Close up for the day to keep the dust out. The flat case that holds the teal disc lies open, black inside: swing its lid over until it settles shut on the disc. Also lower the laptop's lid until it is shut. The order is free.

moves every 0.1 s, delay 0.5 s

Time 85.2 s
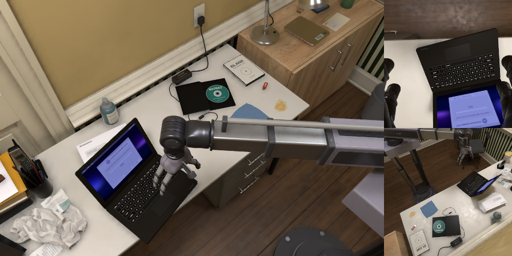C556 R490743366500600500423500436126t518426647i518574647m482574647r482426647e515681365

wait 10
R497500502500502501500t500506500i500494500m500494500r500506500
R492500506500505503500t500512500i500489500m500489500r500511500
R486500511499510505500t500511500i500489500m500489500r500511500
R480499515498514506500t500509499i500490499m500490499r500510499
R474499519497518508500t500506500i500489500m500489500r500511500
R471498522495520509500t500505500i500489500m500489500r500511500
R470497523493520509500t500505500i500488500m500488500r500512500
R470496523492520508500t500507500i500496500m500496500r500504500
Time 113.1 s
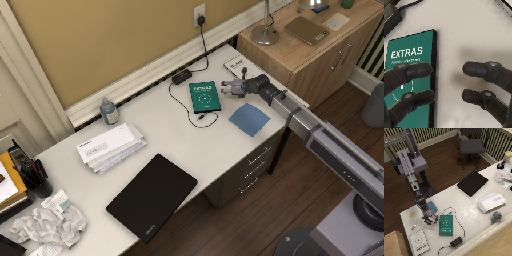C556 R548807517457573553590541517035t518475631i518525631m482525631r482475631e589762464

R501497500502501500500t500485513i500517513m500517513r500483513
Rt500483509i500516507m500516507r500484507
Rt500483504i500516502m500516502r500484502
Rt500483501i500517501m500517501r500483501
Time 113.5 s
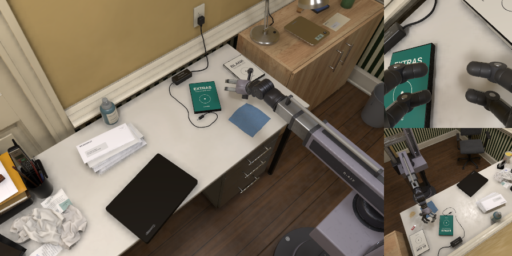C556 R553801517459563566590540517044t518470631i518530631m482530631r482470631e593762457

Rt500483500i500518500m500518500r500482500
Rt500487501i500514500m500514500r500486500
Rt500493500
Rt500494499i500503500
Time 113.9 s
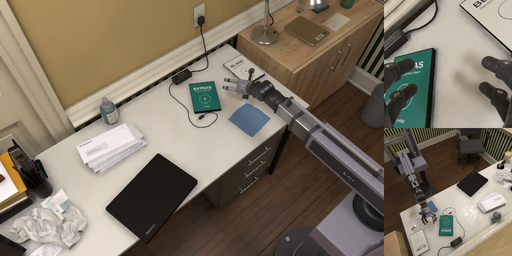C556 R554799517460561569590540517080t518453646i518549646m482549646r482451646e593762455

Rt500497499
hold
R498500500
R492500498502501497500
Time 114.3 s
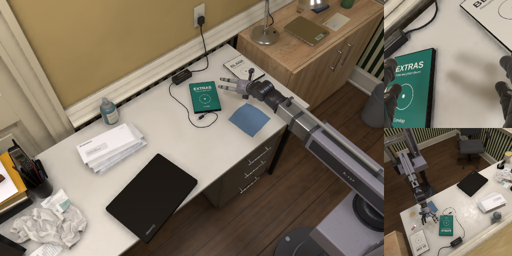C556 R554799517460561569590540517126t518429648i518573647m482573647r482427646e593762455

R484500497504501492500
R474501495506501488500
R469501494506502485500
R465501493506502483500
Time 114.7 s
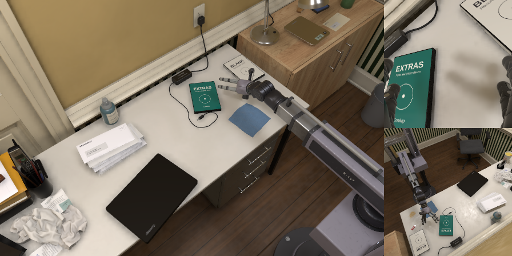C556 R553799517460561569590540517126t518425646i518574647m482574647r482426647e593762455

R464501493505502481500
R464501494504502481500
R463502494502502481500
R462503494500502482500
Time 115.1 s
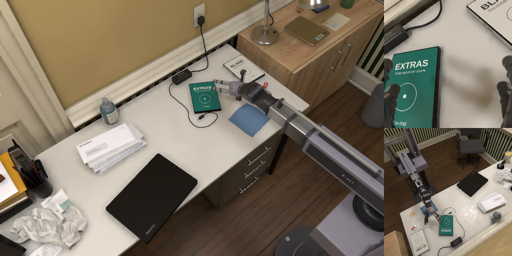C556 R545800515469561573595527518126t518426646i518574647m482574647r482426647e584762453

R461505494498502482500
R465509496494502484500
R473513499491502487500
R486515501489503491500
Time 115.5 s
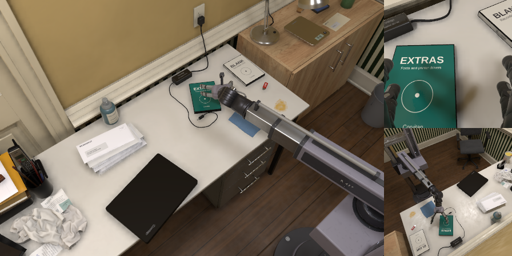C556 R530800513489562578599498516126t518426646i518574647m482574647r482426647e560762449

R498514502489503494500
R510509504493502498500
R516505505496501500500
R520502506
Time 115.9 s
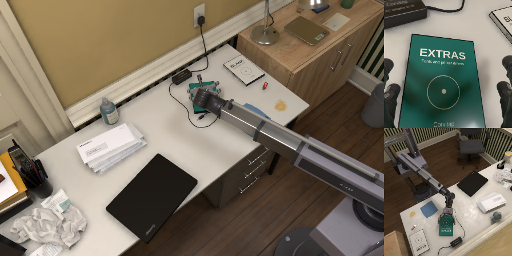C556 R517802511505565576596476514126t518426646i518574647m482574647r482426647e534762450

R521500507
R521500508
R520500508
R520500507
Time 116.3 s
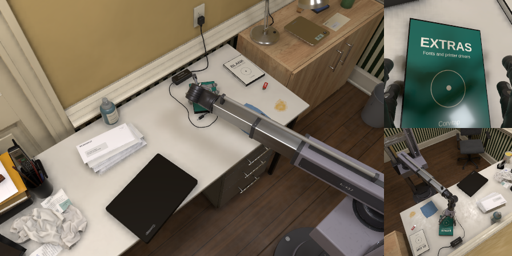C556 R515808511515574565594469514126t518426646i518574647m482574647r482426647e526762457

R518500506
R513500505
R508500504
R504499502
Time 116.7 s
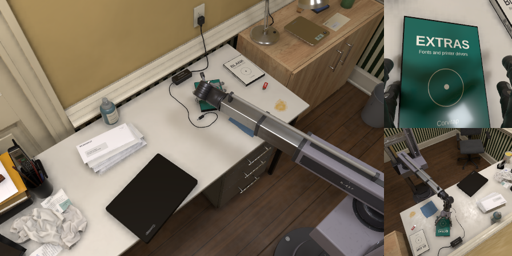C556 R524808514515575564594469514126t518426646i518574647m482574647r482426647e534762459

hold
hold
R498497498503500500500
R497492495506498501500
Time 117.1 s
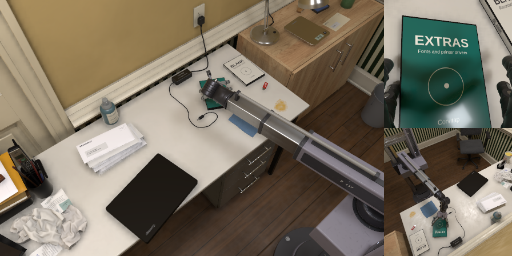C556 R531808517515575564594470514126t518426646i518574647m482574647r482426647e541762462

R496486491510497502500
R497481486513496503500
R499477481515495504500
R502475475516495506500
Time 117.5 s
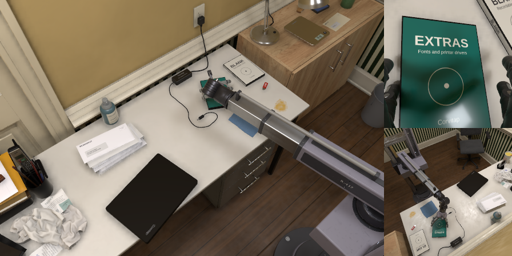C556 R532808517515575565594469514126t518426646i518574647m482574647r482426647e542762462

R505475469515496507500
R507477467513496507500
R506482472510497506500
R504487480507498504500
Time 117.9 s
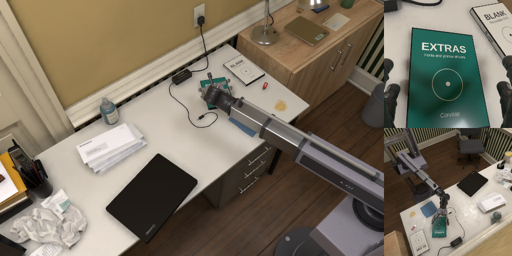C556 R531801513509564576594470514126t518426646i518574647m482574647r482426647e544762453

R502493490504499502500
R501498497501500501500
hold
hold
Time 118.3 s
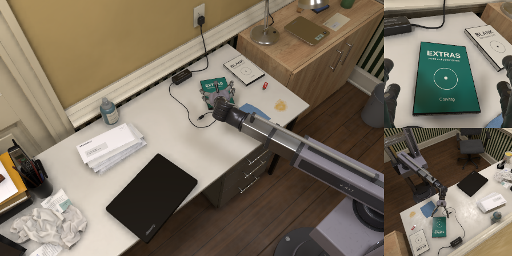C556 R533791500498547588596477514126t518426646i518574647m482574647r482426647e553762434

hold
hold
hold
hold
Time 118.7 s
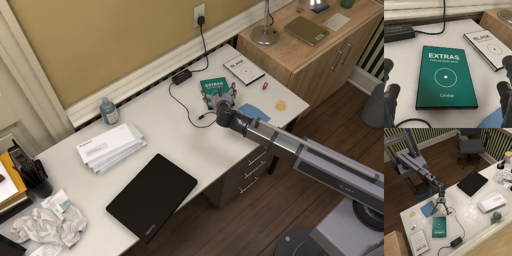C556 R533788496496543590597479514126t518426646i518574647m482574647r482426647e557762427

hold
hold
hold
hold
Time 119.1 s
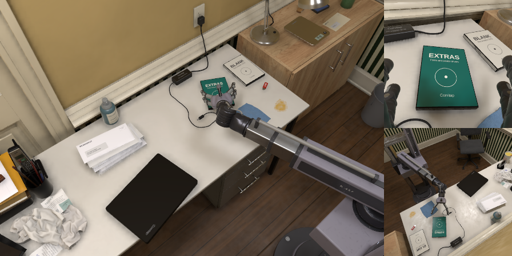C556 R533788496496543590597479514126t518426646i518574647m482574647r482426647e557762427

hold
hold
hold
hold
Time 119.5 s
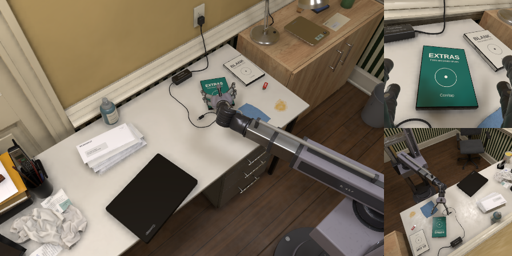C556 R533788496496543590597479514126t518426646i518574647m482574647r482426647e557762427

hold
hold
hold
hold
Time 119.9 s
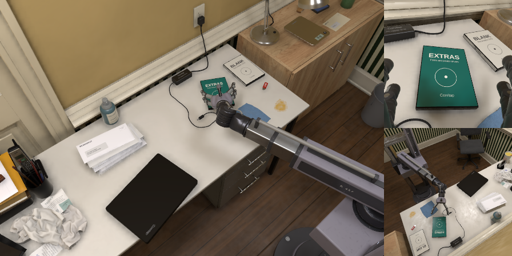C556 R533788496496543590597479514126t518426646i518574647m482574647r482426647e557762427

done
